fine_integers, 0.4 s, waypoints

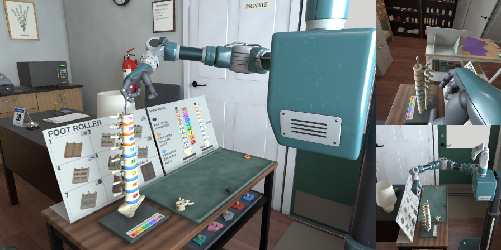R 568 33 364, -46 17 -87, 33 95 2, 30, tips 16 17 108, 16 80 113, 7 43 74, -10 40 66, -21 39 59. Base. Camera -90 606 522, 61 -75 -27, -78 -63 -1
56781,3343,36406,-4303,-26019,-1366,2966,1624,1685,10756,1554,7956,11334,659,4345,7412,-977,4032,6592,-2104,3931,5913,0,0,0

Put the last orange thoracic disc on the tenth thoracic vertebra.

54749,-8229,31321,-6114,-25713,-1758,2430,1624,1985,10656,1646,7384,10749,559,4342,7443,-1078,4033,6604,-2102,3930,6025,-6,-8,-2
